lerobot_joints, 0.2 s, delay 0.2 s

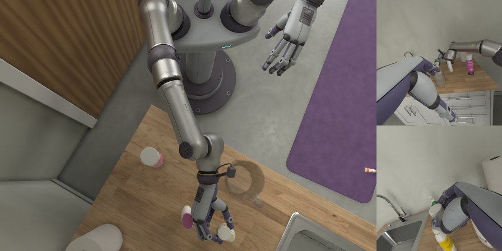R joints -15 58 33 111 -26 -63, 851 -77 206, 78 47 -42, 58 -80 17, 33, tips 16 26 137, 25 76 138, 5 74 137, -11 28 71. L joints -40 -18 123 -30 30 40, 361 116 291, 21 -43 -88, -91 23 -33, 106, tips 17 12 136, 28 -115 137, 5 -116 138, -18 -116 134. Camera 688 -160 1054, -18 2 -98, 12 99 0
{"right_j1.pos": -14.7, "right_j2.pos": 57.8, "right_j3.pos": 33.4, "right_j4.pos": 111.4, "right_j5.pos": -26.5, "right_j6.pos": -62.7, "right_grip.pos": 31, "right_thumb_x.pos": 16.1, "right_thumb_y.pos": 25.9, "right_thumb_z.pos": 136.6, "right_index_x.pos": 24.6, "right_index_y.pos": 75.5, "right_index_z.pos": 138.0, "right_middle_x.pos": 5.5, "right_middle_y.pos": 74.4, "right_middle_z.pos": 137.2, "right_ring_x.pos": -11.0, "right_ring_y.pos": 27.7, "right_ring_z.pos": 70.9, "left_j1.pos": -39.8, "left_j2.pos": -18.4, "left_j3.pos": 123.1, "left_j4.pos": -29.9, "left_j5.pos": 29.8, "left_j6.pos": 40.0, "left_grip.pos": 100, "left_thumb_x.pos": 16.5, "left_thumb_y.pos": 12.1, "left_thumb_z.pos": 135.8, "left_index_x.pos": 28.4, "left_index_y.pos": -114.9, "left_index_z.pos": 137.3, "left_middle_x.pos": 5.5, "left_middle_y.pos": -115.6, "left_middle_z.pos": 137.8, "left_ring_x.pos": -17.6, "left_ring_y.pos": -116.1, "left_ring_z.pos": 133.8}

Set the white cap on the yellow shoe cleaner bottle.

{"right_j1.pos": -14.7, "right_j2.pos": 66.8, "right_j3.pos": 20.6, "right_j4.pos": 115.9, "right_j5.pos": -27.0, "right_j6.pos": -67.8, "right_grip.pos": 17, "right_thumb_x.pos": 17.7, "right_thumb_y.pos": 37.5, "right_thumb_z.pos": 134.2, "right_index_x.pos": 24.3, "right_index_y.pos": 70.3, "right_index_z.pos": 136.8, "right_middle_x.pos": 5.5, "right_middle_y.pos": 69.8, "right_middle_z.pos": 135.8, "right_ring_x.pos": -10.9, "right_ring_y.pos": 27.9, "right_ring_z.pos": 71.4, "left_j1.pos": -39.8, "left_j2.pos": -18.5, "left_j3.pos": 123.1, "left_j4.pos": -29.8, "left_j5.pos": 29.8, "left_j6.pos": 40.0, "left_grip.pos": 100, "left_thumb_x.pos": 16.5, "left_thumb_y.pos": 12.1, "left_thumb_z.pos": 135.8, "left_index_x.pos": 28.4, "left_index_y.pos": -114.9, "left_index_z.pos": 137.3, "left_middle_x.pos": 5.5, "left_middle_y.pos": -115.6, "left_middle_z.pos": 137.8, "left_ring_x.pos": -17.6, "left_ring_y.pos": -116.1, "left_ring_z.pos": 133.8}
